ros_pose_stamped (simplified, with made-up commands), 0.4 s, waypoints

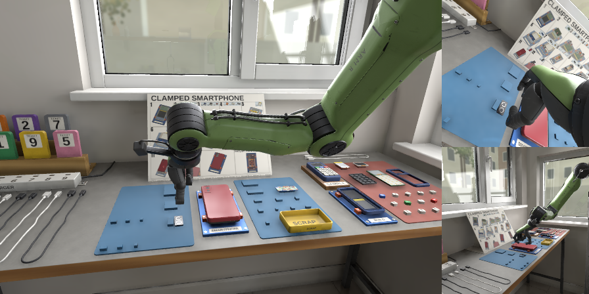R 387 -449 68, 0 1 -100, 4 -100 -1, 25, tips 16 19 107, 16 75 107, 6 44 75, -10 40 66. Base. Camera 383 94 375, -16 -93 -32, -99 17 2
pose: {position: {x: 0.3875, y: -0.4487, z: 0.0684}, orientation: {x: -1.000, y: -0.020, z: 0.000, w: 0.003}}
gripper: {position: 0.0253}
thumb: {thumb_x: 0.0160, thumb_y: 0.0191, thumb_z: 0.1066}
index: {index_x: 0.0163, index_y: 0.0749, index_z: 0.1074}
middle: {middle_x: 0.0060, middle_y: 0.0439, middle_z: 0.0748}
ring: {ring_x: -0.0100, ring_y: 0.0400, ring_z: 0.0664}
base: {forward: 0.0000, left: 0.0000, turn_left: 0.000}

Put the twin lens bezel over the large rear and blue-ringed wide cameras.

pose: {position: {x: 0.3879, y: -0.4487, z: 0.0294}, orientation: {x: -1.000, y: -0.020, z: 0.000, w: -0.001}}
thumb: {thumb_x: 0.0161, thumb_y: 0.0195, thumb_z: 0.1063}
index: {index_x: 0.0160, index_y: 0.0749, index_z: 0.1071}
middle: {middle_x: 0.0058, middle_y: 0.0439, middle_z: 0.0743}
ring: {ring_x: -0.0092, ring_y: 0.0399, ring_z: 0.0660}
